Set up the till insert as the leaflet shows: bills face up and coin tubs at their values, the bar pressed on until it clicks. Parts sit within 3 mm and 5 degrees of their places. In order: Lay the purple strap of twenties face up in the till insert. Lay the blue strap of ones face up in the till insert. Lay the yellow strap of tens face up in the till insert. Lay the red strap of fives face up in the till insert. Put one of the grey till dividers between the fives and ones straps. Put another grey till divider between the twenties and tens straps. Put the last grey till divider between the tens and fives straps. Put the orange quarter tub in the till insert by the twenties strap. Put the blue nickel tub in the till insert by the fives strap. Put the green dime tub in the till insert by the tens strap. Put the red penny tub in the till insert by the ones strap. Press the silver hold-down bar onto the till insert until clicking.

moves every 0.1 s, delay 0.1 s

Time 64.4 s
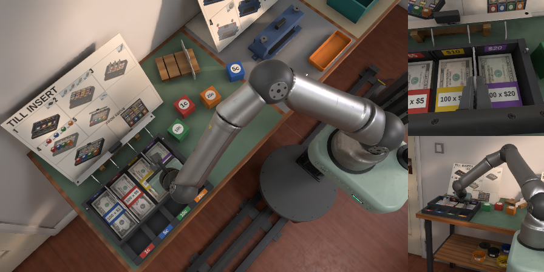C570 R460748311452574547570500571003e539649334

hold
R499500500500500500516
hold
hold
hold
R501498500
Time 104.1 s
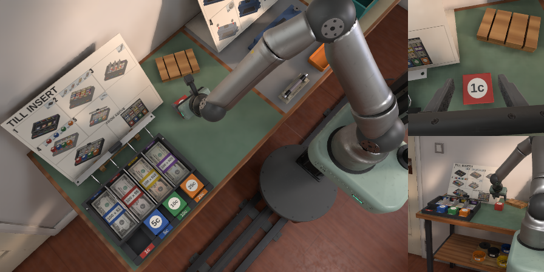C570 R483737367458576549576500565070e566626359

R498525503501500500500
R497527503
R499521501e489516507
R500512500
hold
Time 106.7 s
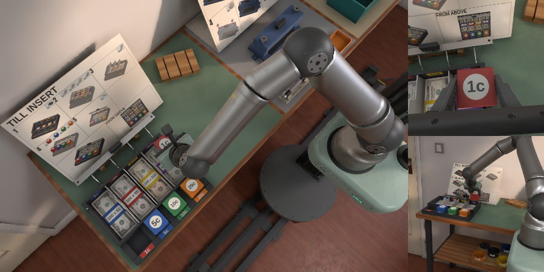C570 R468728318456576548574500568057e550633336

R486501449500499501500e481518472
R485501449500498501500
R485500449
R486500449500499500500
R486500448500498500500e486524466
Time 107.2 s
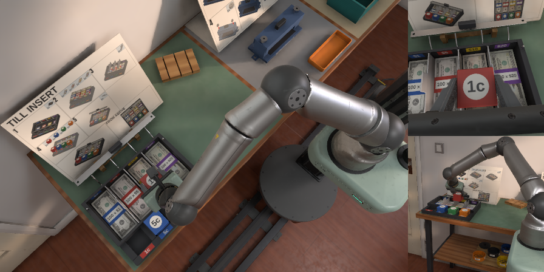C570 R460728293455576547572500569057e542641322

R485500449e488527465
R485501449e491528461
R486501449500498501500e494527459
R487500452e497527458
R489500462e499526465
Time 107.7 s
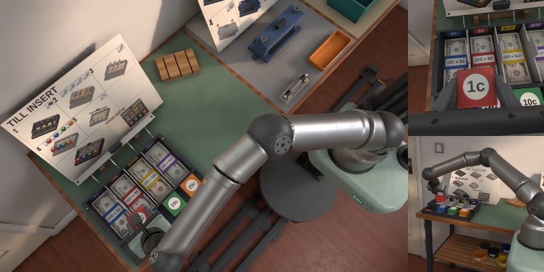C570 R452729262454576546571500571057e536659297

R492500473500499500500
R496499487
hold
hold
hold
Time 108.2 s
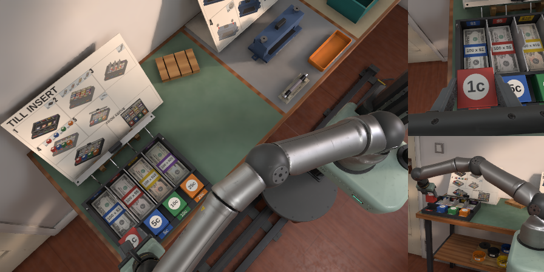C570 R449729252454576546570500572057e536664290

hold
R500510500
R500521499
R500526499
R500525500
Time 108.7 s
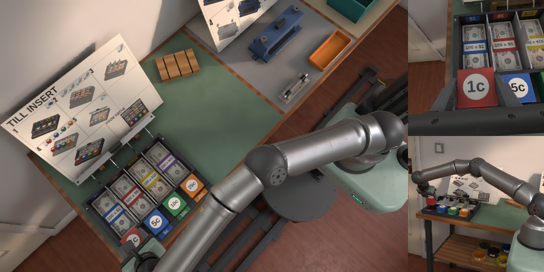C570 R449736252454576546570500571057e536668289

R500521500
R500517499
R501514499
R500513500
R500508500
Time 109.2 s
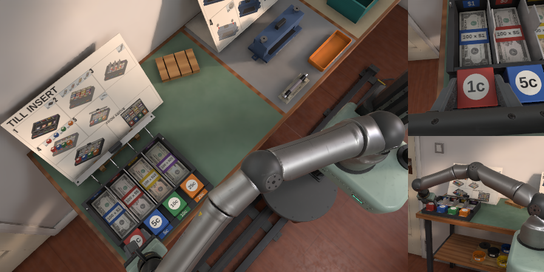C570 R449746252454576546570500572057e535673288

hold
hold
R500500500500500500510
R500500500500500500507
hold
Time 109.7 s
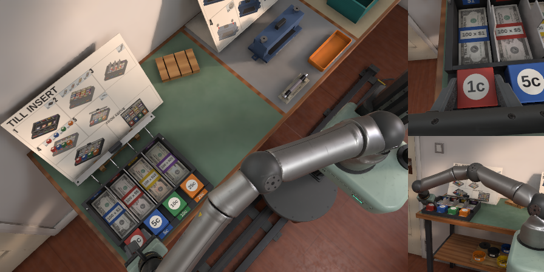C570 R449747252453576546570500571066e535673288

hold
R500498500
R500487500e500495504
R500475502
R497468510
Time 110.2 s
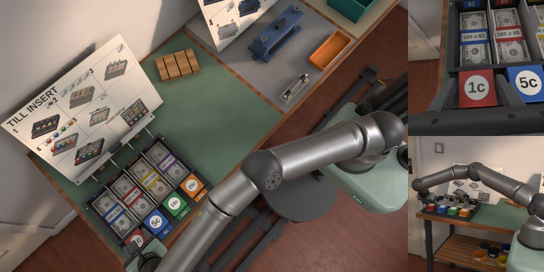C570 R449742253453576546570500571064e535670289

R494468520
R489480534
R486493544e495488532
R484500549e495491535
R484500550e496492533
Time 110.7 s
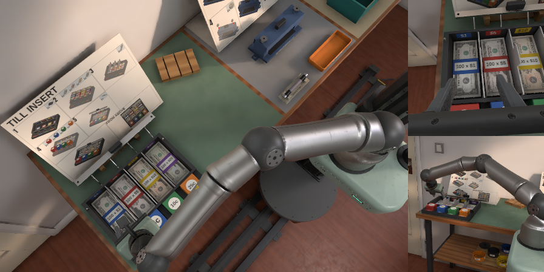C570 R443733272453576546570500571064e534661303

R485500549500500501500e498493531
R485501549e498496530
R485500549
R484499549
R484500549
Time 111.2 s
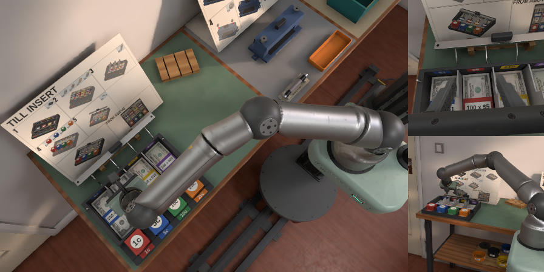C570 R434733299453575546570500571064e533659319

R484501549
R485501548e499505525
R486500546501500500503e499507524
R488500537
R492500525
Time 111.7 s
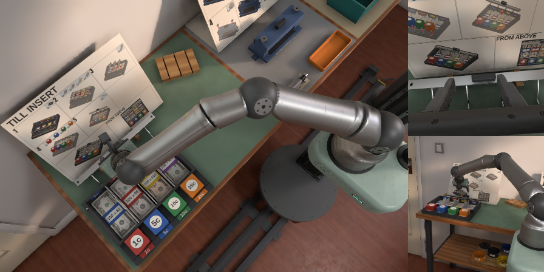C570 R426733324453575546570500571067e533661331

R496500512
hold
R500500500
hold
R500501500
R500508501
